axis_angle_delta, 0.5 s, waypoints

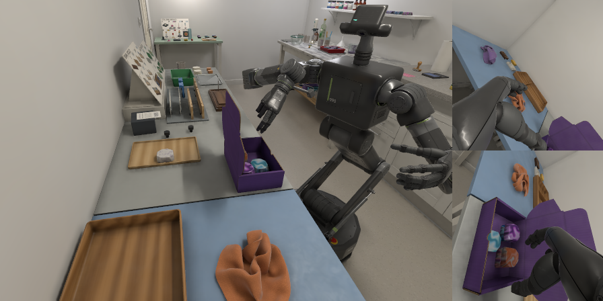R 513 -25 172, 30 -33 -90, 77 64 2, 77, tips 15 0 124, 23 92 126, 7 93 125, -10 41 66, -21 39 59. L 439 418 248, 60 -79 -6, -80 -61 2, 96, tips 15 12 123, 21 -106 124, 4 -106 125, -13 -107 122, -28 -104 102. Base. Camera 1078 614 590, -44 -71 -54, -85 52 1

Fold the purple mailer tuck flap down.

right position: 0.2 -4.0 0.9; rotation: 0.79 -0.30 -0.53 13.6; gripper: 5.8; thumb: 0.0 1.0 0.0; index: 0.0 -0.9 0.0; middle: 0.0 -1.0 0.0; ring: 0.0 0.0 0.0; little: 0.0 0.0 0.0
left position: 2.5 -4.5 0.9; rotation: 0.93 -0.14 -0.34 13.7; gripper: 6.5; thumb: 0.0 -2.0 0.1; index: 0.0 2.0 0.1; middle: 0.0 2.0 0.0; ring: 0.0 2.1 0.0; little: 0.0 1.1 0.5
base: 0.0 0.0 0.0
